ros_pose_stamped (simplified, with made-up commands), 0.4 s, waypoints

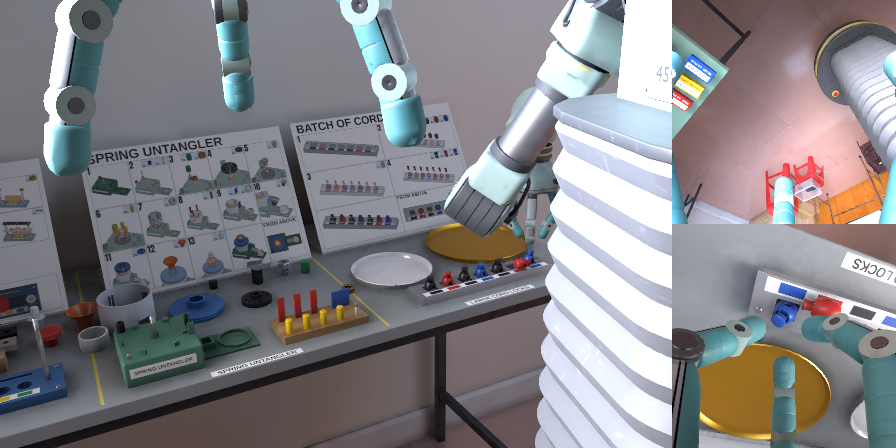R 8 -545 78, 0 0 -100, 100 7 0, 31, tips 0 -24 146, 20 12 146, -20 12 147. L 538 261 496, 0 0 -100, 0 -100 0, 142, tips 0 82 147, 71 -41 147, -71 -41 147. Base. Camera 536 581 553, -12 -93 -34, -99 15 -5
right_pose: {position: {x: 0.0082, y: -0.5445, z: 0.0782}, orientation: {x: 0.684, y: 0.730, z: 0.001, w: 0.001}}
right_gripper: {position: 0.0313}
right_thumb: {thumb_x: 0.0000, thumb_y: -0.0240, thumb_z: 0.1465}
right_index: {index_x: 0.0202, index_y: 0.0118, index_z: 0.1463}
right_middle: {middle_x: -0.0204, middle_y: 0.0118, middle_z: 0.1468}
left_pose: {position: {x: 0.5384, y: 0.2606, z: 0.4965}, orientation: {x: 1.000, y: 0.000, z: -0.001, w: 0.000}}
left_gripper: {position: 0.1421}
left_thumb: {thumb_x: 0.0000, thumb_y: 0.0820, thumb_z: 0.1466}
left_index: {index_x: 0.0711, index_y: -0.0411, index_z: 0.1465}
left_middle: {middle_x: -0.0711, middle_y: -0.0410, middle_z: 0.1465}
base: {forward: 0.0000, left: 0.0000, turn_left: 0.000}

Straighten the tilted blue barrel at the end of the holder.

right_pose: {position: {x: 0.0073, y: -0.5445, z: 0.0695}, orientation: {x: 0.602, y: 0.798, z: 0.001, w: 0.001}}
right_gripper: {position: 0.0323}
right_thumb: {thumb_x: 0.0000, thumb_y: -0.0243, thumb_z: 0.1465}
right_index: {index_x: 0.0208, index_y: 0.0120, index_z: 0.1463}
right_middle: {middle_x: -0.0210, middle_y: 0.0122, middle_z: 0.1468}
left_pose: {position: {x: 0.5384, y: 0.2600, z: 0.4966}, orientation: {x: 1.000, y: 0.000, z: -0.001, w: 0.000}}
base: {forward: -0.0001, left: 0.0000, turn_left: 0.001}
